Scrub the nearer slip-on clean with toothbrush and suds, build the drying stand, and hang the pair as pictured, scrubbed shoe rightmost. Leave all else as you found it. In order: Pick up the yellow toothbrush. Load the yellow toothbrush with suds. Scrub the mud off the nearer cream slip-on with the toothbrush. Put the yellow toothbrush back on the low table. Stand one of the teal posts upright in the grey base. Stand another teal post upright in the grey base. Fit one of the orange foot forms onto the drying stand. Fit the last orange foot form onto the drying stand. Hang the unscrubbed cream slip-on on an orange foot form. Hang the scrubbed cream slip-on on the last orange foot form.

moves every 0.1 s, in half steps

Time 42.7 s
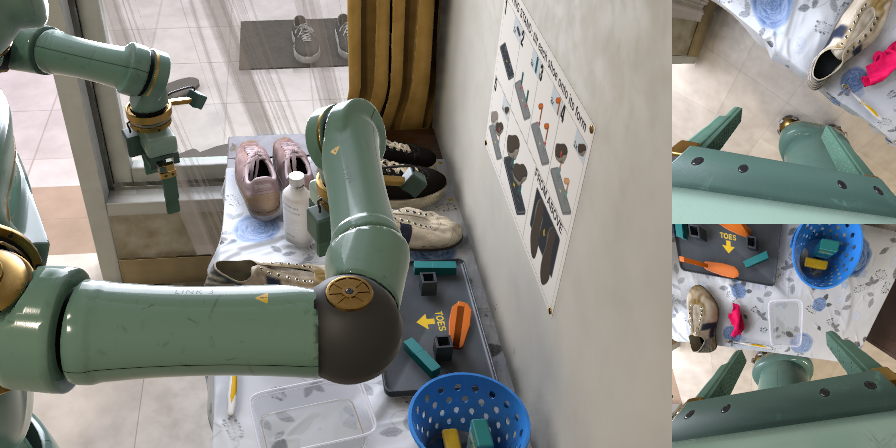C539 R505681445500600500546500411110e506628371 L430705523500600501545501411110e365653553

L500498500500500500460
L504500476500514500460
R498498498 L512504438500534500460
R498498498 L519506408500548500460
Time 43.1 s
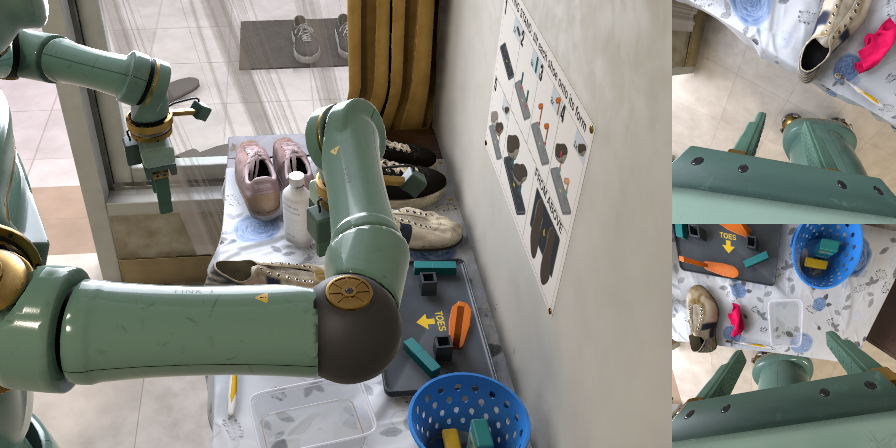C539 R505681445500600500546500411110e506628371 L432705515500600501530501405035e369656552

L521506396500556500500
L521506392500560500500
L523506392500560500500e594548459
L523506392498558500500e594544451
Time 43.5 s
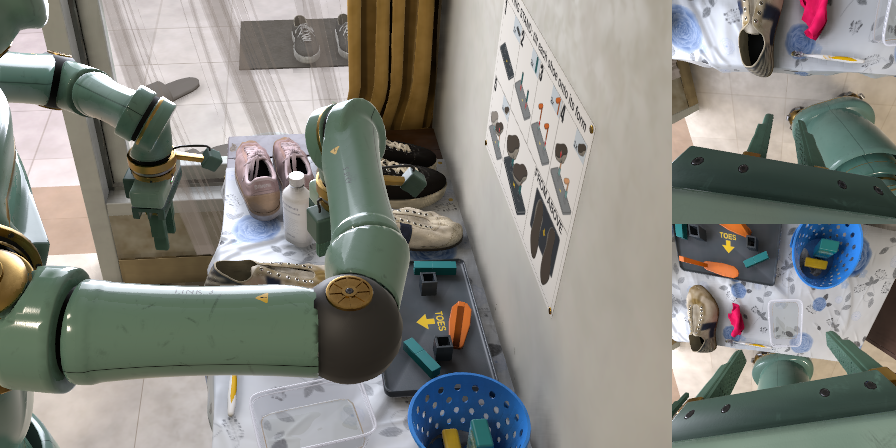C539 R505681445500600500546500411110e506627371 L437707492500600501486501401030e388666546

L523506390498558500500e594536445
L523506392500558500500e592530437
L521506392500560500500e588528429
L521506392498560498500e586516427
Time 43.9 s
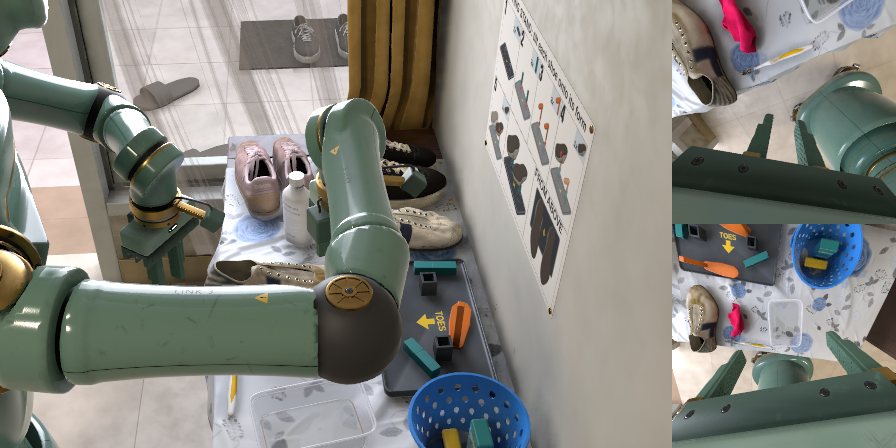C539 R505681445500600500546500411110e506627371 L442709472500600501450501413030e408673532

L523508392498558498500e581508425
L523506392498558500500
L523506392498558500500e567502412
L521506396498556498500e555506410
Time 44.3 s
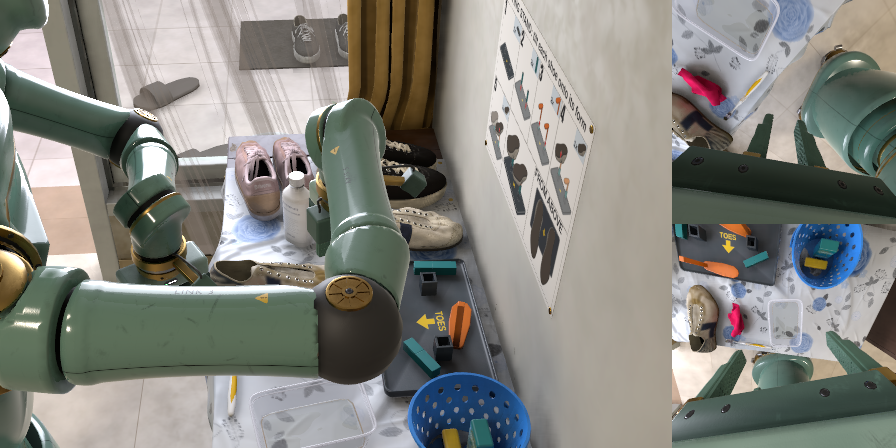C539 R505681445500600500546500411110e506628371 L447711446500600501415500448030e425674514

L521506400498554498500e537514406
L517504416498546500500e525510422
L510502442498532500500e520496450
L506500468498516498500e512494476
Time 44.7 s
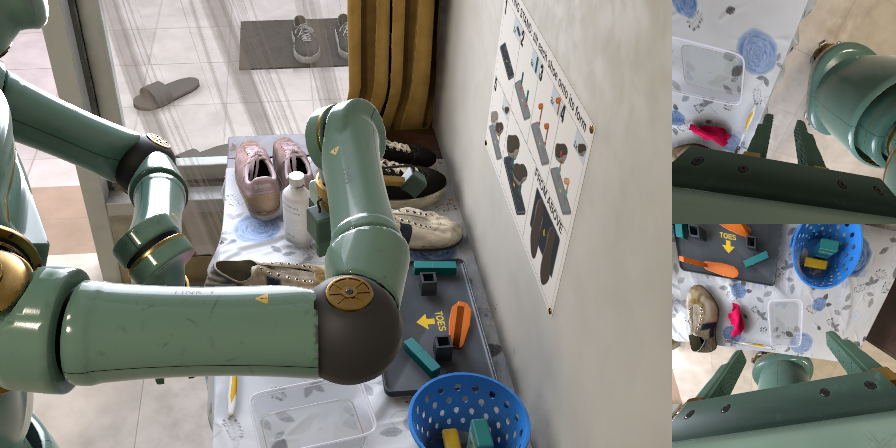C539 R505681445500600500546500411110e506628371 L450712430500600501403500475030e432675498

L504500488498506498500e504498492
hold
hold
hold
hold
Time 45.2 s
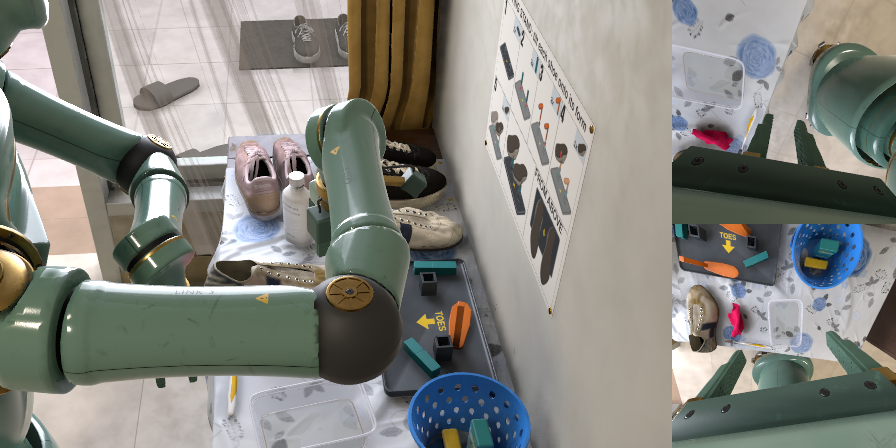C539 R505681445500600500546500411110e506628371 L451712429500600500403500476030e433674497

R494500504502500502500
R486504508506500506500
R476506512510502512500e500510494
R466506518512502516500e500510494
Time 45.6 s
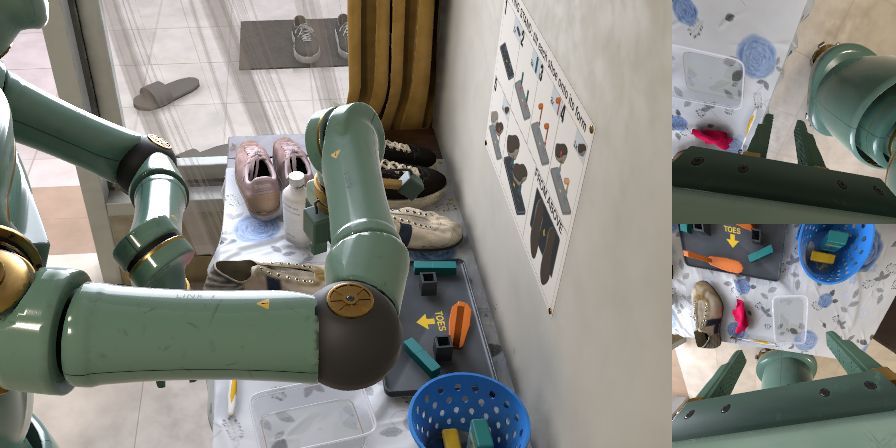C539 R503682446495600504545506411110e506629371 L451712429500600500403500476030e433674497

R456508524516504522500e498516492
R446506528520506528500e498524488
R438500532524508532500e498528486
R430496538526512538500e496532484
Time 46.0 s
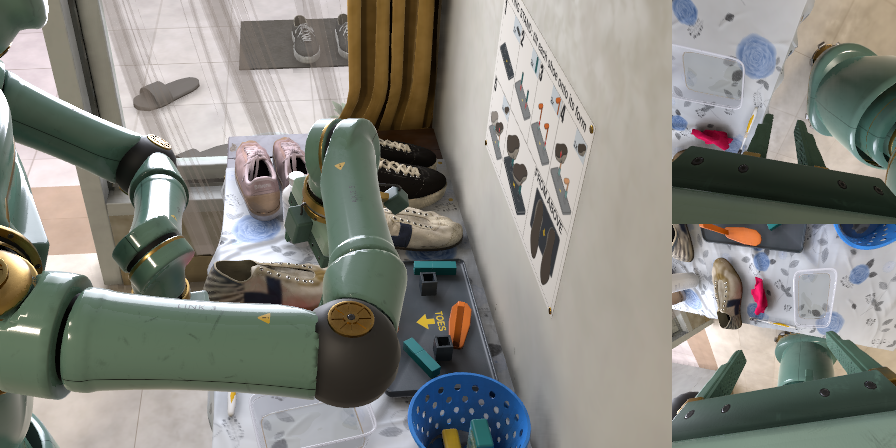C539 R492683452477596518538526411110e506633369 L451712429500600500403500476030e433675497

R424484541528516544500e494534482
R420472543530520552500e494538478
R422458545532526558500e492542476
R428444548530532564500e490544474
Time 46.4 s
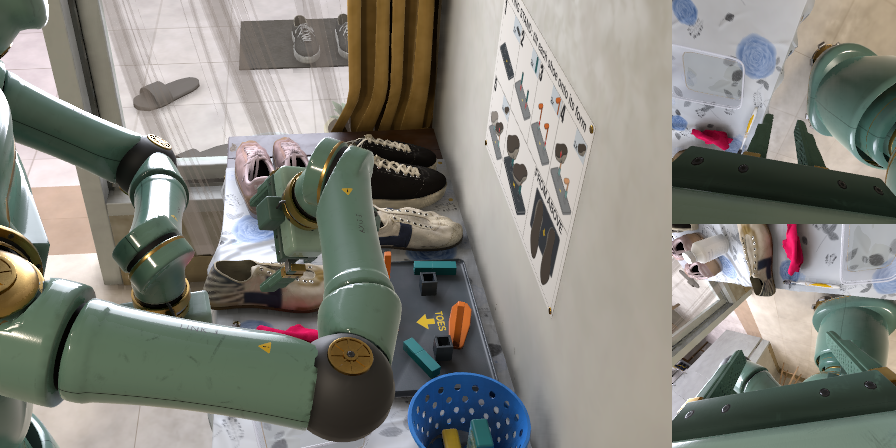C539 R475678462449576542511553416110e504641365 L451712429500600500403500476030e433675497

R440428546528536572500e486544472
R454416540527538578500e482548470
R470410530527536580500e478556466
R486412514527530578500e472562462
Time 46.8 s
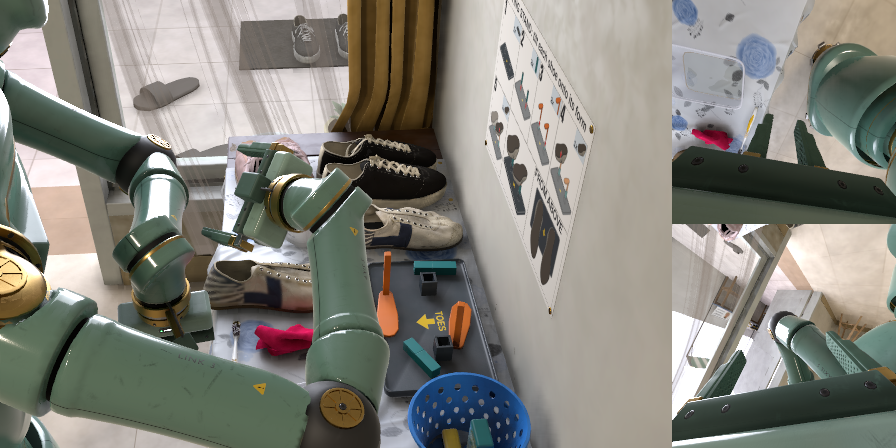C539 R465661470434532568458559431110e501651359 L451712429500600500403500476030e433674497

R508416500527530576500e466566458
R532422492525532576500e458564454
R554436486519536578500e454562454
R572454480513538578500e450558452
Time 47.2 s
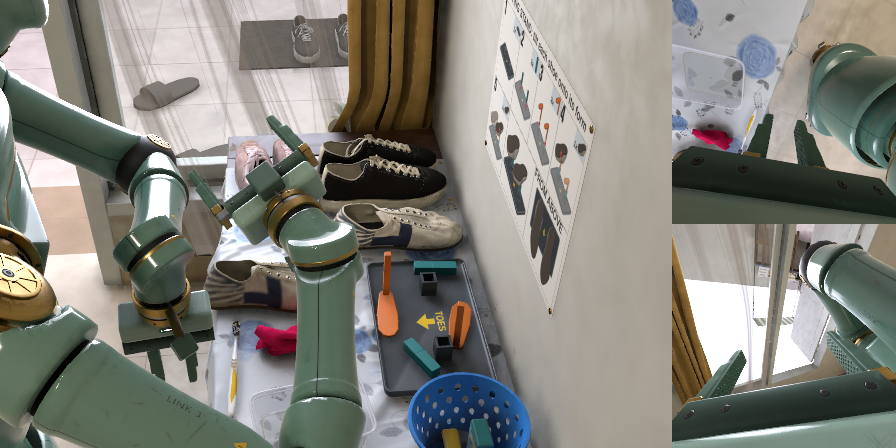C539 R471645469448484584417533455110e494663350 L451712429500600500403500476030e433674497

R586480473507540576500e446554450
R594502467500542574500e444546448
R594526461494540574500e442540448
R586550455488536574500e440532448
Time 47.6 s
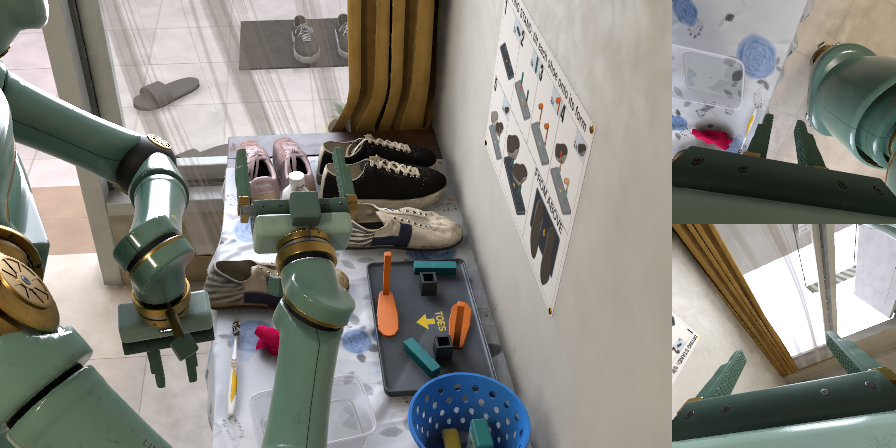C539 R491645462489466594403481482110e483672339 L451712429500600500403500476030e433674497

R572570450482532570500e440526450
R556584448478528568500e442520450
R538594448476522566500
R516598446474516564500
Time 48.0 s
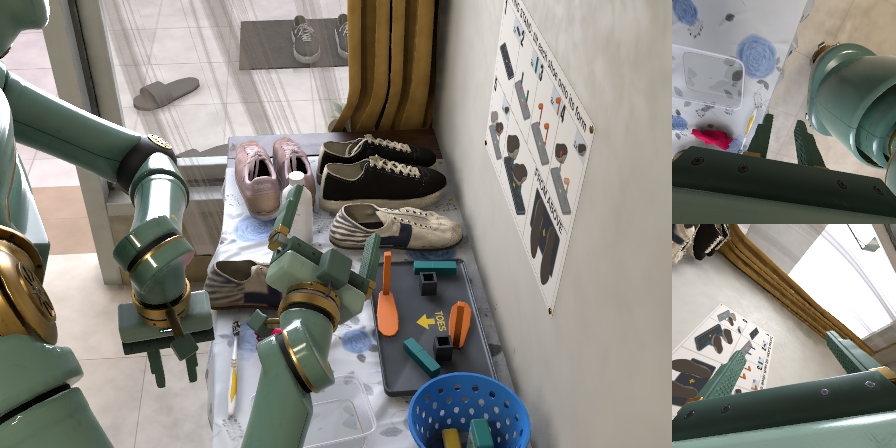C539 R503660452519482596420440504110e471675328 L451712429500600500403500476030e433675497

R496596446472510560500e446498456
R480592448472504556500e450496460
R462584450474500554500e456492462
R452576452476496550500e460488464
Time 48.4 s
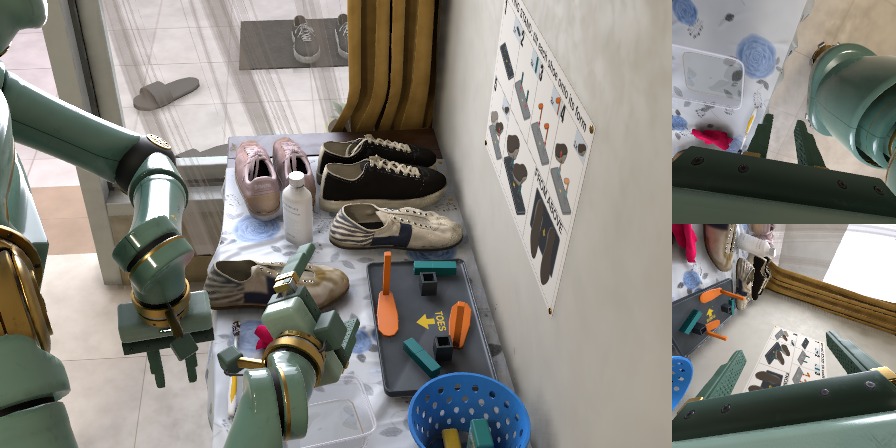C539 R502680441526511596454414523110e461674319 L451712429500600500403500476030e433675497

R442562456478492548500e464484468
R436550460482490544500e468482470
R434540462484488540500e474482472
R436530466486488536500e478482476
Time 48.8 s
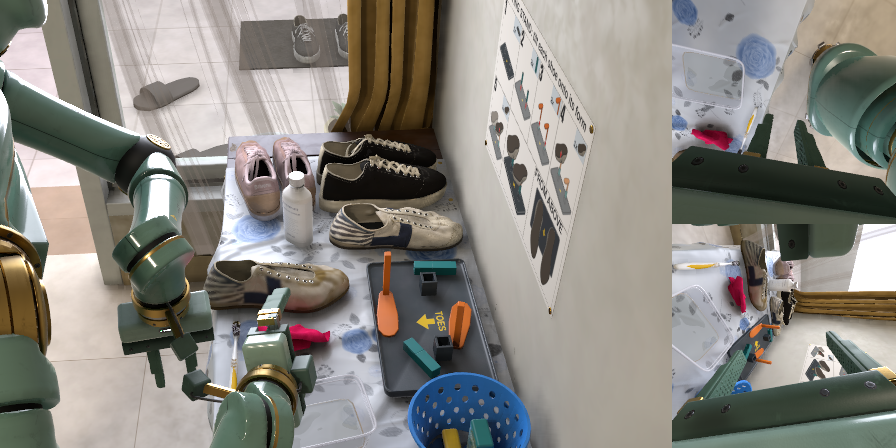C539 R488694430511534593486408535110e454670312 L451712429500600500403500476030e433675497

R438520470490486532500e482482480
R442512474492486528500e484484484
R448508478494488524500e488486486
R456504482494490520500e490486488
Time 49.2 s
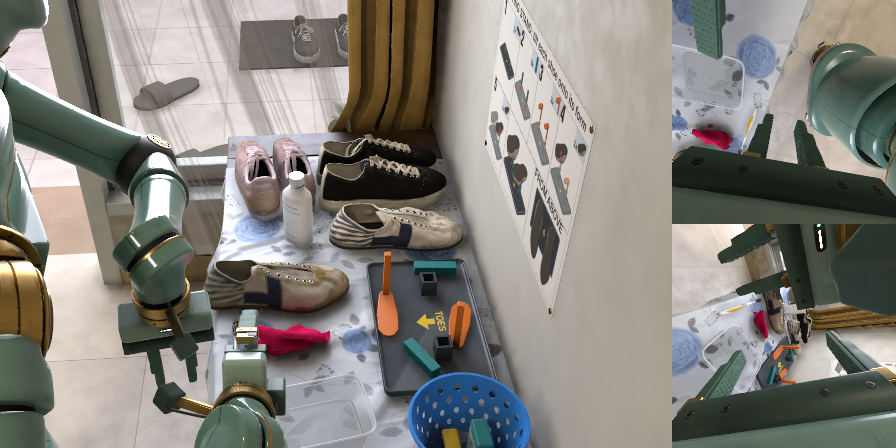C539 R478697425497540591501408540110e450667308 L451712429500600500403500476030e433674497

R466502486496492516500e494490492
R474498490498494510500e496492494
R482498494498496506500e498496496
R492498496500496504500e500498498
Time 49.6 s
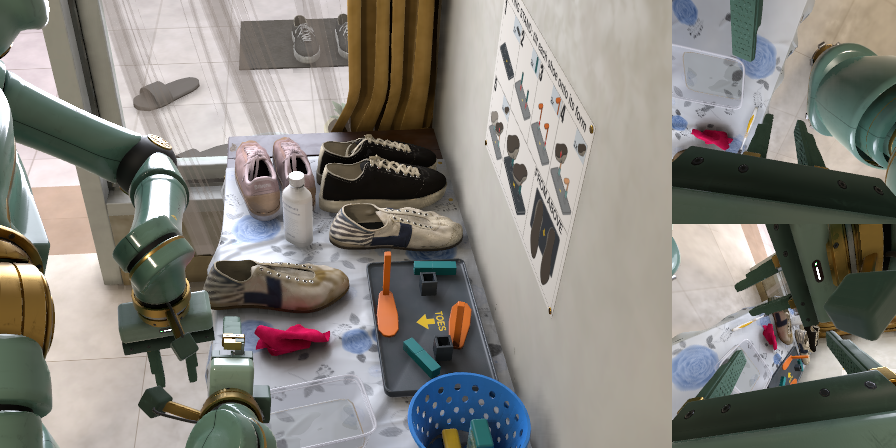C539 R471698422488542590508410543110e449665307 L451712429500600500403500476030e433675497

R498500498500498502500
hold
hold
hold
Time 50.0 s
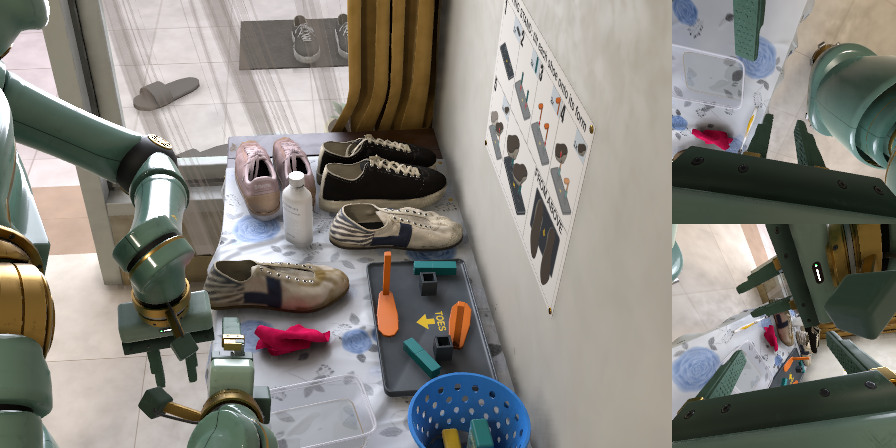C539 R471698422486542590509410543110e449665307 L451712429500600500403500476030e433674497

B502504498
B506510495
B511518491
B515525488
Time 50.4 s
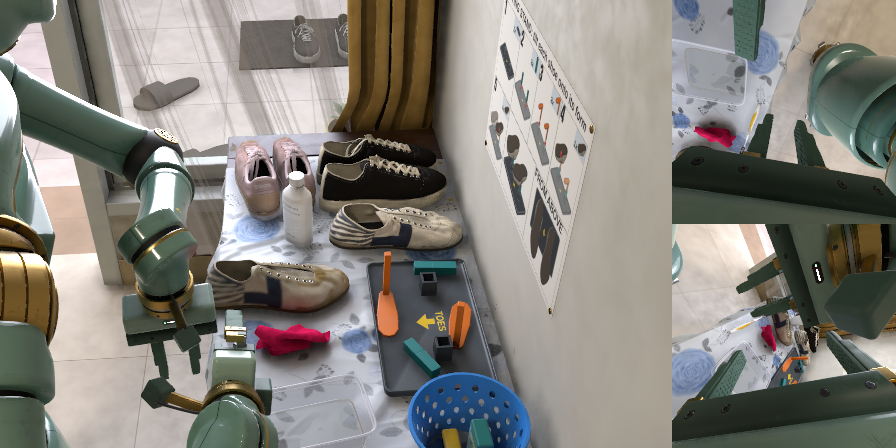C539 R471698425488542590509410543110e448665311 L451712433500600500403500478030e435674501

R498498502 B518530485
B521535482
B524539480
B525542479
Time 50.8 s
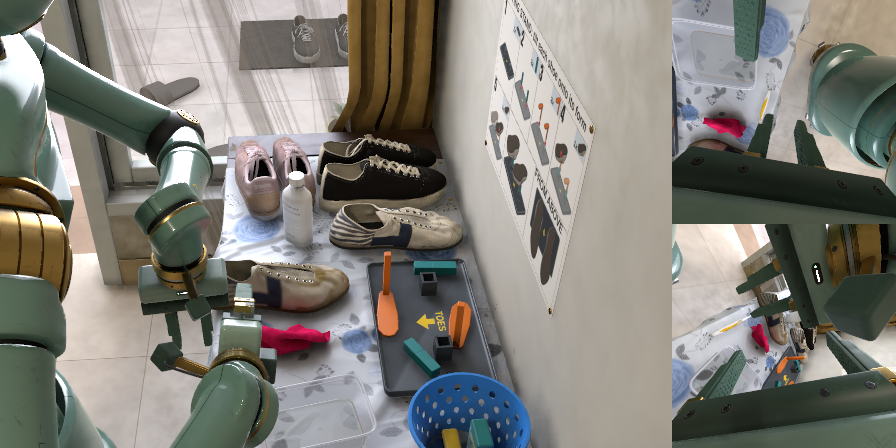C539 R473697439493542591512410542110e444665324 L454712448500600500401500483030e441674514

B526544478
B526544478
B525542479
B524539481
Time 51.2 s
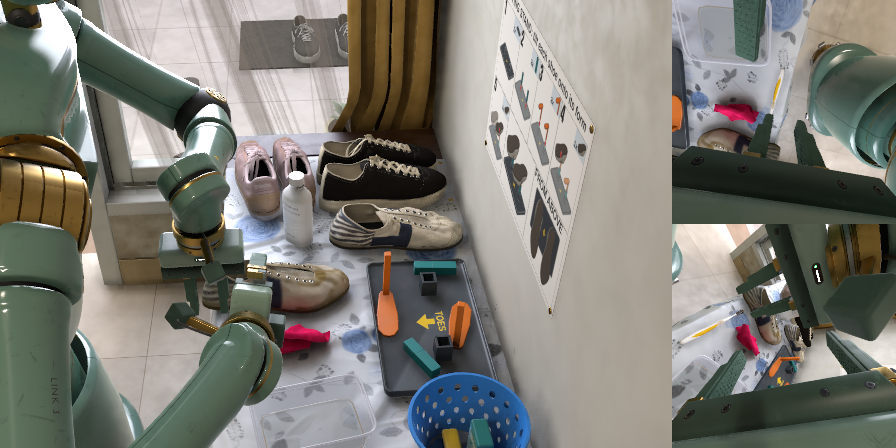C539 R477698454499542591515410541110e440665340 L458712463500600500401500490030e449674531

B521534483
R500500500 B518529485
B514524488
B510517492
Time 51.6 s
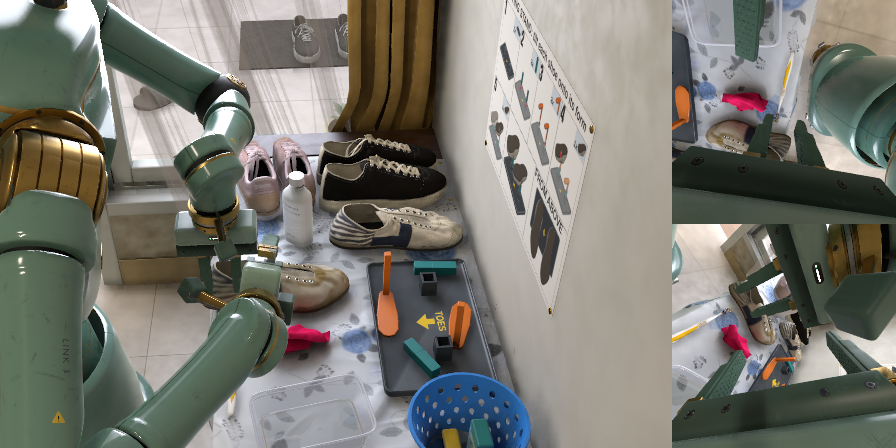C539 R480698462502542591516410541110e438665352 L462712472500600500400500494030e456674542

B505509496
hold
hold
hold
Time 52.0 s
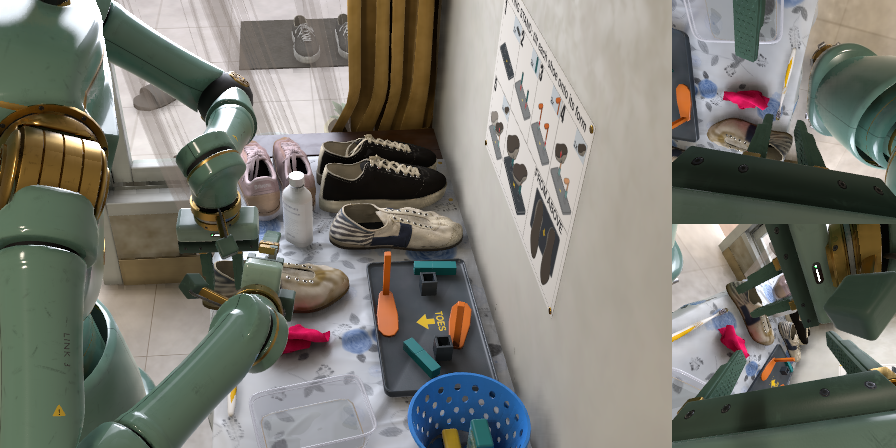C539 R480698464503542591516410541110e438665354 L462712474500600500400500494030e457674544

hold
R508512496504482496460 L498522498484500500500
R518524492510462490460 L498546496468500500500
R524528492516454488460 L500566502466500498500
